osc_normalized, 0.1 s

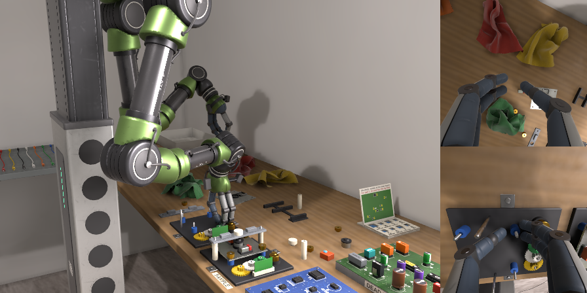R 245 -105 827, 2 -11 -99, 10 -99 11, 22, tips 0 -21 145, 12 18 146, -12 19 147. L 467 289 1005, 27 5 -96, 29 -96 3, 20, tips 0 20 146, 12 -18 147, -12 -18 147. Base. Camera -327 -1188 1330, 46 86 -22, 88 -47 -2

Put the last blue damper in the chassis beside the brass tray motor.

[0.016, 0.018, 0.103, 0.000, 0.000, 0.000, 0.33, 0.000, 0.000, 0.000, 0.000, 0.000, 0.000, 0.000, 0.000, 0.000, 0.000, 0.000, 0.000, 0.000, 0.000, 0.000, 0.68, 0.000, 0.000, 0.000, 0.000, 0.000, 0.000, 0.000, 0.000, 0.000, 0.000, 0.000, 0.000]
